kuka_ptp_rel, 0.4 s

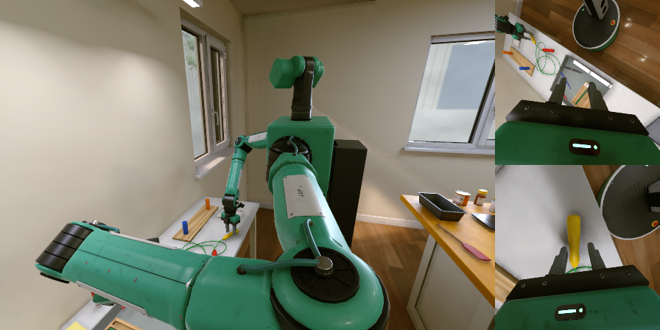R joints 75 29 -135 101 -123 45 -158, 426 -172 838, 1 0 -100, -94 34 -1, 40. L joints 96 104 -101 110 -61 86 -159, 352 515 1200, -5 -53 -85, -31 82 -49, 44. Torso joints 862. Base. Camera 20 804 1606, 28 -91 -31, -96 -29 -1

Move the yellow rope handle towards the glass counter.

R: PTP_REL {A1 9.24, A2 13.50, A3 4.14, A4 13.10, A5 6.57, A6 4.03, A7 10.36}
L: PTP_REL {A1 -1.03, A2 -0.98, A3 -0.47, A4 3.36, A5 -1.60, A6 -3.08, A7 2.17}
